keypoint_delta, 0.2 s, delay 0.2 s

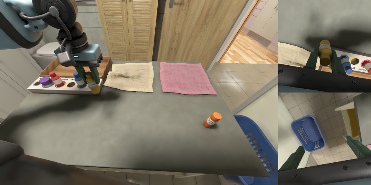R 558 160 87, 0 100 0, -98 0 20, 110. L -172 257 285, 1 100 -1, -100 1 5, 30. Base. Head 11 49. Camera 375, 0 75 66, 100 0 0

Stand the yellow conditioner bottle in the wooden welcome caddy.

R500500500500500500500500500 L405491506505499499491499499 E499500
